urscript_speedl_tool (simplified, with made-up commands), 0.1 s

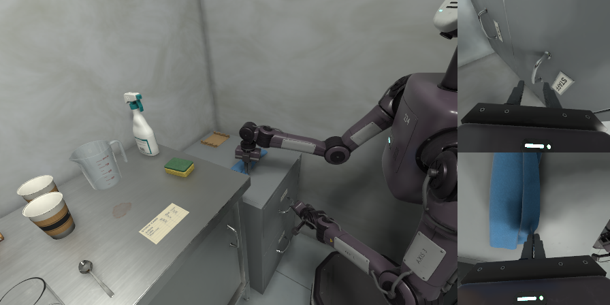R 31 653 845, -6 100 -1, 95 6 -32, 2. L 246 835 750, -15 58 80, -58 -71 40, 40. Base. Camera 1401, -5 54 84, 100 9 0

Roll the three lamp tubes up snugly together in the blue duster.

right: speedl(in_tool([0.008, -0.107, -0.055, 0.09, -0.20, 0.44]), a=5)
right: rq_move(246)
left: speedl(in_tool([0.000, 0.000, 0.000, 0.00, 0.00, 0.00]), a=5)
left: rq_move(163)
set_base([0.000, 0.000, 0.00])
